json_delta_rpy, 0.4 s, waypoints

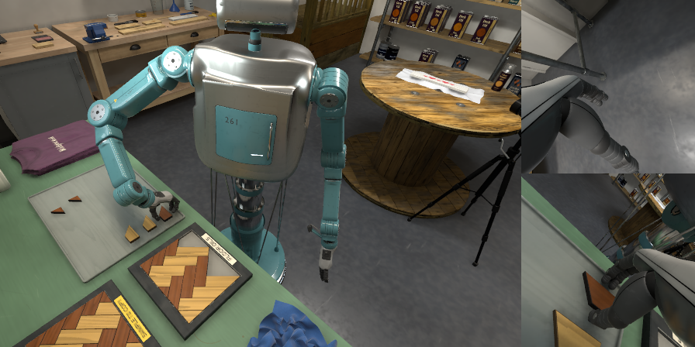R 253 -266 821, 0 0 -100, -87 49 0, 47, tips 15 16 125, 24 78 126, 6 78 125. L 152 391 575, -34 24 -91, -94 -1 34, 96, tips 15 12 123, 21 -106 124, 4 -106 125. Base. Camera 886 191 1680, -74 -12 -66, -22 97 7

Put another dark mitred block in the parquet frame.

{"right": {"position": {"x": 0.2, "y": 0.3, "z": -0.7}, "rotation": {"roll": 0.0, "pitch": -0.1, "yaw": 0.0}, "grip": 0.40, "thumb": {"thumb_x": 0.0, "thumb_y": 5.0, "thumb_z": 0.0}, "index": {"index_x": 0.0, "index_y": -5.0, "index_z": 0.0}, "middle": {"middle_x": 0.0, "middle_y": -5.0, "middle_z": 0.0}}, "left": {"position": {"x": -0.2, "y": 0.1, "z": 0.0}}, "base": {"forward": 0.0, "left": -0.1, "turn_left": 0.0}}
